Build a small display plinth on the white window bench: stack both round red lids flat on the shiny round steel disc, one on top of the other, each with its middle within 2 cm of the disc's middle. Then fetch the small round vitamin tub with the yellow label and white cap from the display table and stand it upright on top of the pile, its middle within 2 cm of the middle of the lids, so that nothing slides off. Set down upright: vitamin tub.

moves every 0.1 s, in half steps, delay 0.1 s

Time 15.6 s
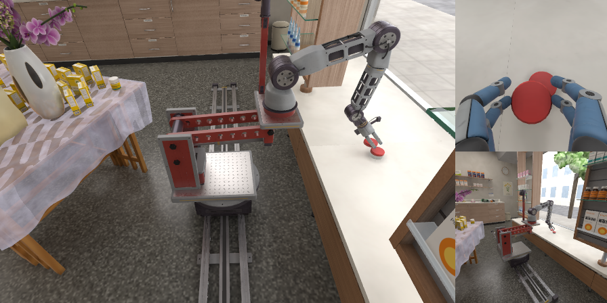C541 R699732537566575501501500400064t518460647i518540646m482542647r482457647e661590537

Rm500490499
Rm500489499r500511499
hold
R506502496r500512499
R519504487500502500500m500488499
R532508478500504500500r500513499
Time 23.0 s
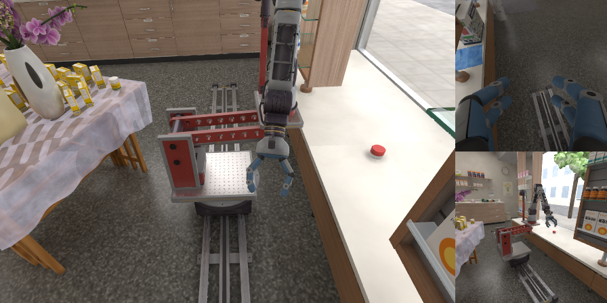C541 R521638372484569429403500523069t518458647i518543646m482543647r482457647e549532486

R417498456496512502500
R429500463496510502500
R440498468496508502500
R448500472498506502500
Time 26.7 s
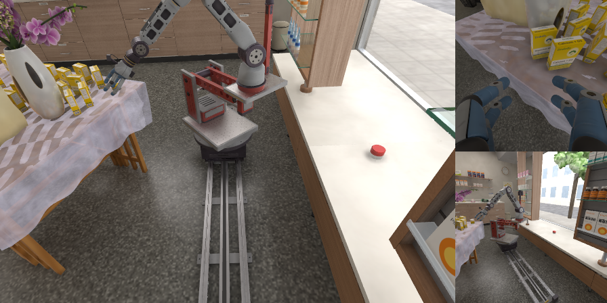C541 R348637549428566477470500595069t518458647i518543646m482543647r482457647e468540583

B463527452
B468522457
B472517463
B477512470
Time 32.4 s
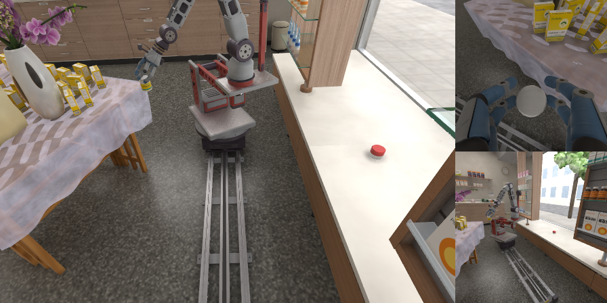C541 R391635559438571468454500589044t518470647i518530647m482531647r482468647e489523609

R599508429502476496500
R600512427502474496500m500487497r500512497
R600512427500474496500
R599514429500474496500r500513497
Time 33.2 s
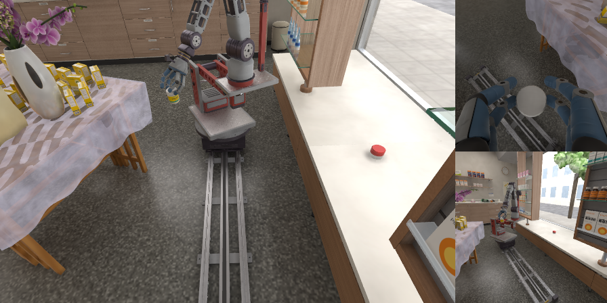C541 R428639534454575452428500569044t518470647i518530647m482531647r482469647e499521608

R599522429500472498500r500514497
R599524431500470498500
R601526433500470498500
R603526437500472498500m500485496
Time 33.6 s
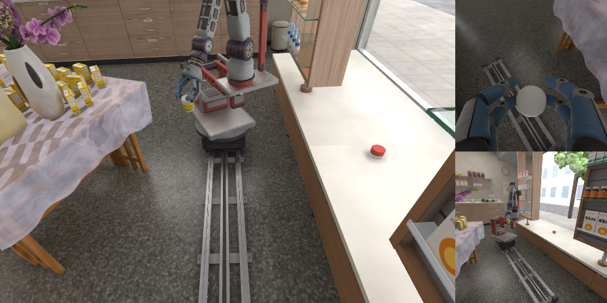C541 R448644520464575445416500554044t518470647i518530647m482531647r482469647e501521603

R605526441500472498500
R608526448500472498500r500515497
R610528452498470500500m500485496
R611530460500470500500r500515496
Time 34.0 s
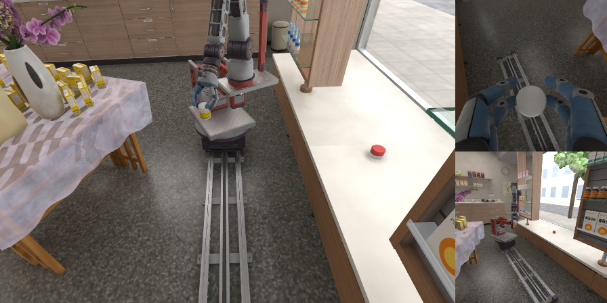C541 R469649509475576439407500538044t518470647i518530647m482531647r482469647e503523596

R613530464500472498500m500484496
R614530470500472498500r500516496
R614532474500472498500
R614534482500472498500
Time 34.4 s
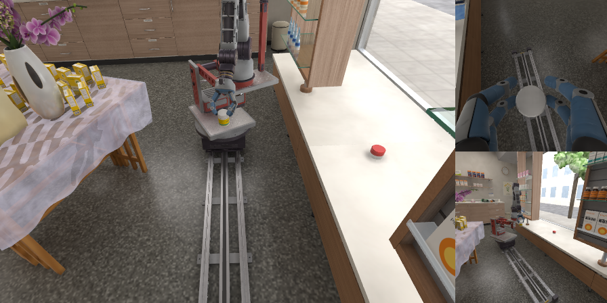C541 R492655503487576436402500519044t518470647i518530647m482531647r482469647e507525588

R615534486500472498500
R615534492500470500500r500517496
R617534496500470500500
R616534504500472498500m500483496
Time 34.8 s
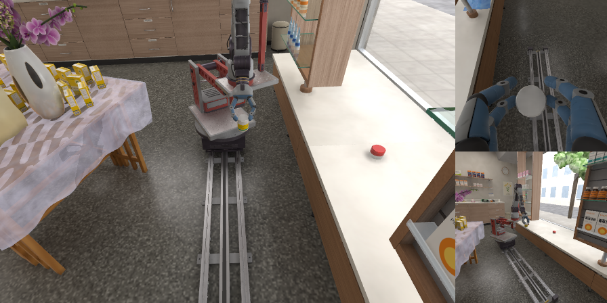C541 R515662501500576435400499500044t518470647i518530647m482531647r482469647e514527580

R616534508500472498500
R613534514500472498500
R613536518502472500500r500518496
R611536522502472500500
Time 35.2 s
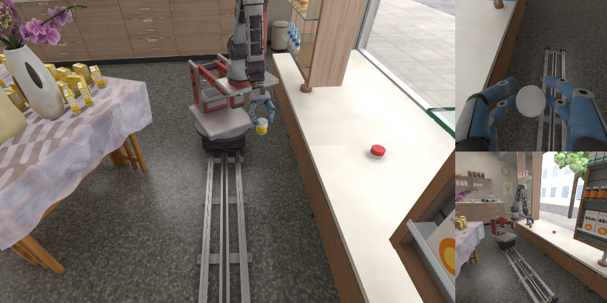C541 R538669503512576436402500481044t518470647i518530647m482531647r482469647e523531573

R611536524500472498500
R611536524500472498500m500482496
R613536524500472498500
R613536524500474498500
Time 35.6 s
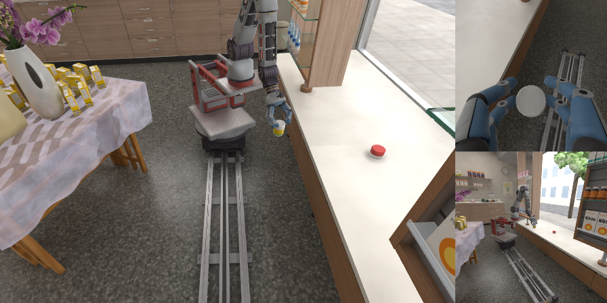C541 R561676508524577440407500463044t518470647i518530647m482531647r482469647e535536568

R610536526498474498500r500519496
R611536524498474498500
R611536524498474498500r500519495
R613536524498476498500m500481495
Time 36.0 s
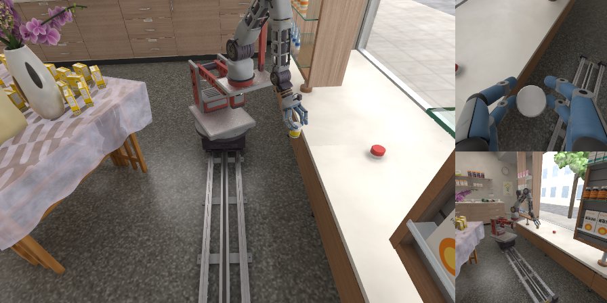C541 R583683513535576445415500447044t518470647i518530647m482531647r482469647e549543565

R610534526498478498500
R610534526498478498500
R611534524498478498500m500480495r500519495
R613536524498478498500
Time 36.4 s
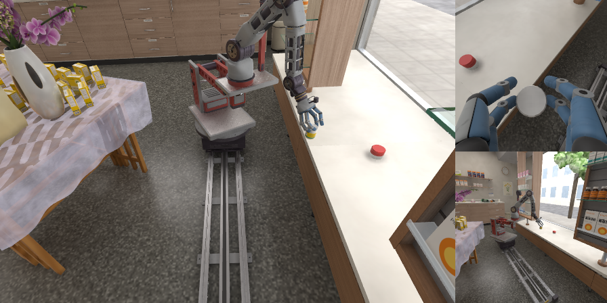C541 R606690518544575450424500435044t518470647i518530647m482531647r482469647e563550564

R611534524498480496500
R610532526498482496500
R610532526496482496500
R612532526496482496500
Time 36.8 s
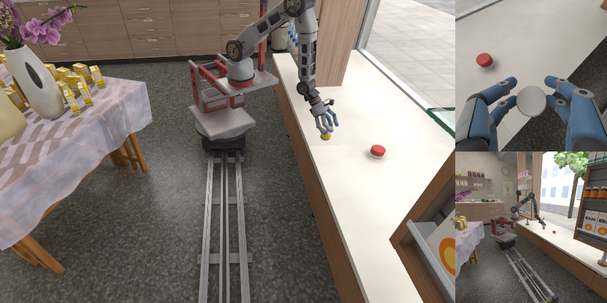C541 R629697523551573455434500425044t518470647i518530647m482531647r482469647e577559566

R613532524496482496500m500479495r500520495
R613530524498484496500
R612530526498484496500m500479494
R610530526498486496500r500520494
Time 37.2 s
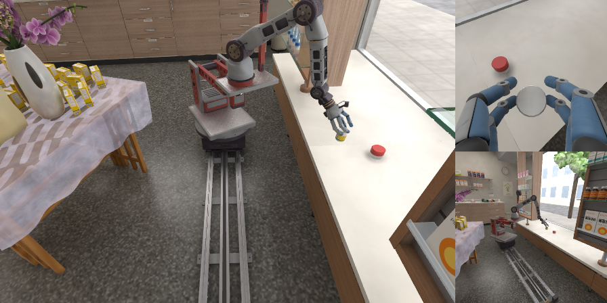C541 R652704528558571460443500418044t518470647i518530647m482531647r482469647e588569570

R611528524496486496500
R605526524496488496500m500478494
R597522523498488496500
R585520520498490496500
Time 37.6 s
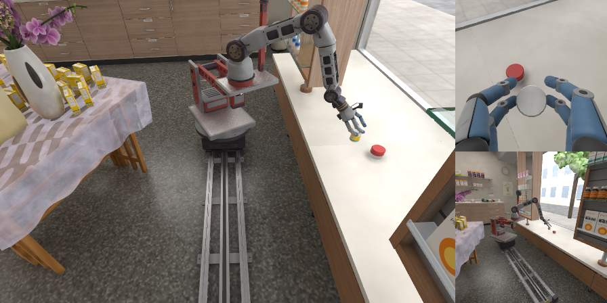C541 R674710533563569464451500413044t518470647i518530647m482531647r482469647e598580574

R575516515498492496500
R565514515498494496500
R555510512498494496500
R543510511m500477493r500521494
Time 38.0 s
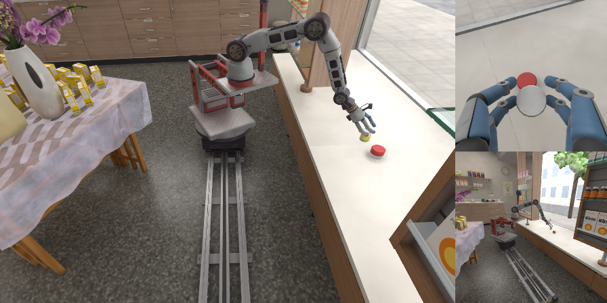C541 R688713536567567467455500411044t518470647i518530647m482531647r482469647e604589578

R532506506500496498500
R518504503
hold
hold
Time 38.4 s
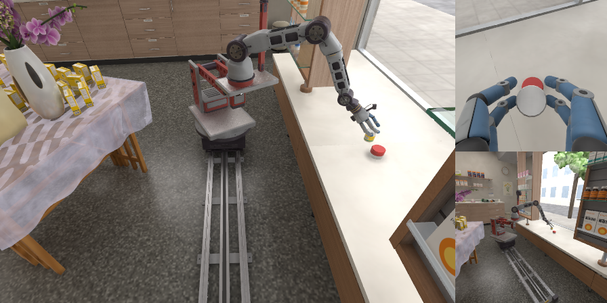C541 R694714537568566468457500410044t518470647i518530647m482531647r482469647e606593579

hold
R511504493
R525508486m500476493
R538512479
R544514475
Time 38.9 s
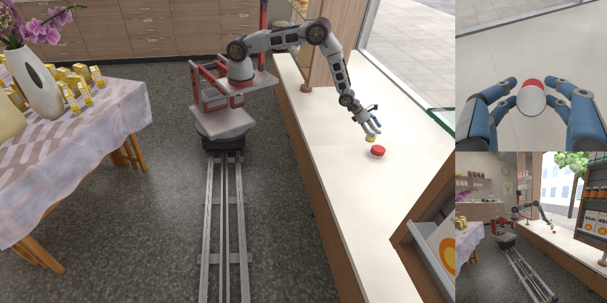C541 R697715536568566468457500410044t518470647i518530647m482531647r482469647e607595578

R546516473r500522494
R544518475
R536522481498502500500
R523528488
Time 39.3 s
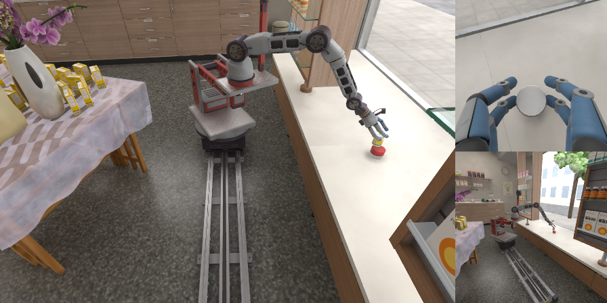C541 R706718531568566468457500410044t518470647i518530647m482531647r482469647e608604577

R512526495
R504522496
R502514498
R500508500t500498500i500502500m500477493r500521494
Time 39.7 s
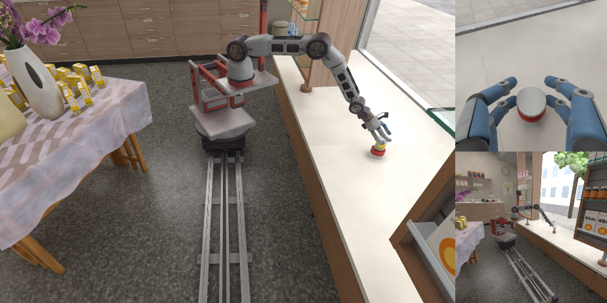C541 R709724529568566467457500410044t518470647i518530647m482531647r482469647e610612577

Rt500495500i500505500m500481494r500517495
R500504500t500492500i500509500m500485495r500512496
Rt500490500i500511500m500490496r500507497
Rt500489500i500512500m500496498r500502499
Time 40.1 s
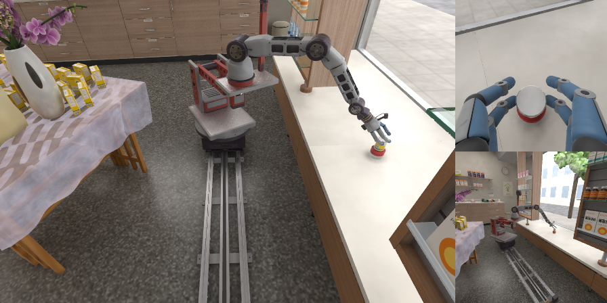C541 R709724529568566467457500410052t518465647i518534647m482531646r482468646e610613577

Rm500499499r500500499
Rm500502500r500498500
Rm500504500r500496500
Rm500506501r500494501
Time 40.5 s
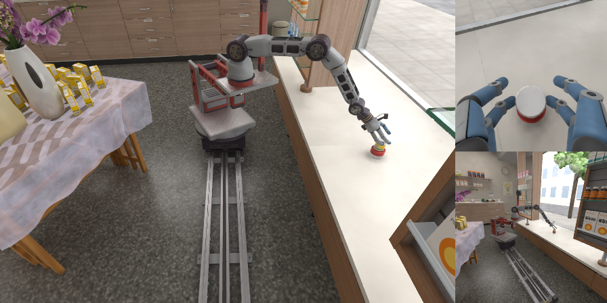C541 R709724529568566467457500410074t518455647i518545647m482532645r482466645e610613577

Rm500510501r500491501
R496496502i500499500m500509501r500492501
R490486505t500497500i500503500m500511501r500491501
R481472509t500496500i500504500m500509500r500492500
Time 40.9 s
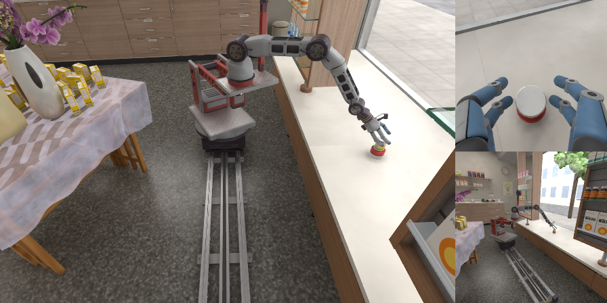C541 R709724529568566467457500410075t518455647i518546647m482541646r482458646e610613577

R471458514m500506500
R461446519
R452434523502498500500r500499500
R450430524
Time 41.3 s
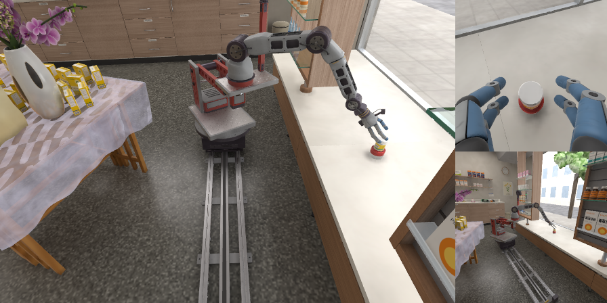C541 R703717532568566467456500410082t518451647i518549647m482549646r482451647e608601578

R450434522
R456442521500500502500
R463450517
R469456516
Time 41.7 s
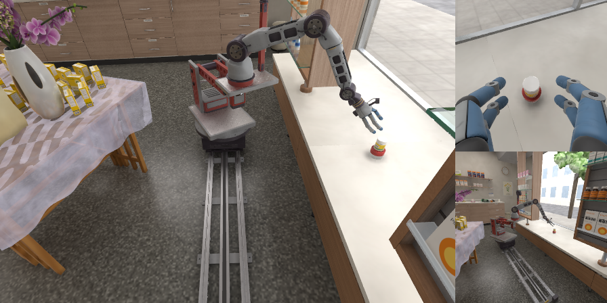C541 R693704537568566468457500410082t518451647i518549647m482549647r482450647e603584580

R475464512
R481474509
hold
hold
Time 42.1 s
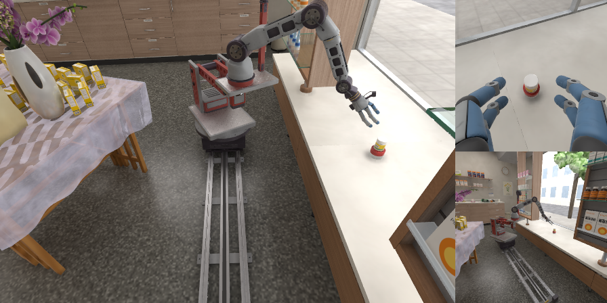C541 R688696539568566468457500410082t518451647i518549647m482549647r482450647e599575581

hold
R500500500
hold
hold
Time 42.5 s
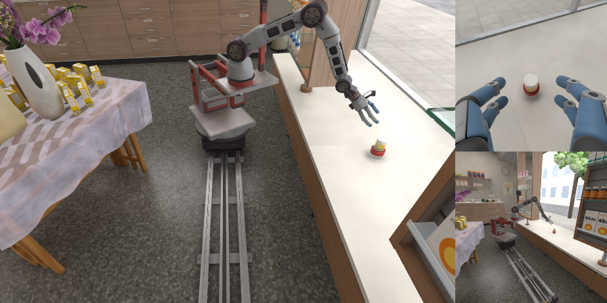C541 R687696540568566468457500410082t518451647i518549647m482549647r482450647e599575582

hold
hold
hold
hold
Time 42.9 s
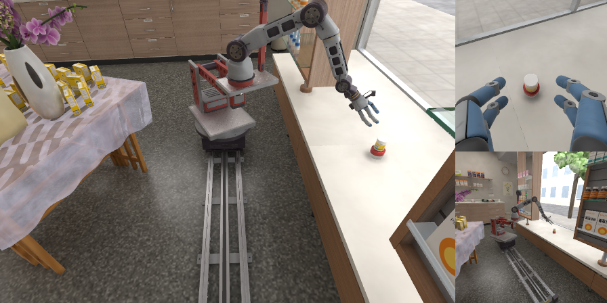C541 R687696540568566468457500410082t518451647i518549647m482549647r482450647e599575582

done
